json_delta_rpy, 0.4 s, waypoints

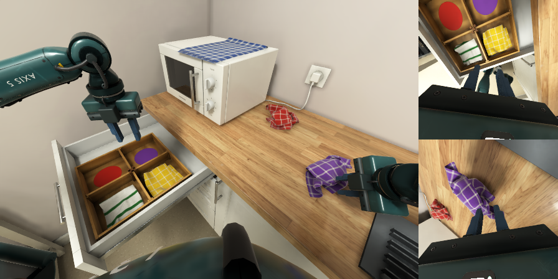R 384 -310 216, 50 0 -86, -86 -1 -50, 25. L 405 281 300, 0 1 -100, 27 -96 0, 37. Base. Head 8 42. Camera 112 12 584, 73 10 -67, 14 -99 0

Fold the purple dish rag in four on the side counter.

{"right": {"position": {"x": 1.5, "y": -10.3, "z": 39.9}, "rotation": {"roll": -1.5, "pitch": 16.4, "yaw": 12.9}, "grip": 0.27}, "left": {"position": {"x": 0.4, "y": 0.2, "z": -0.4}}, "base": {"forward": 0.0, "left": 0.2, "turn_left": 0.0}, "head": {"pan": 0.1, "tilt": -0.1}}
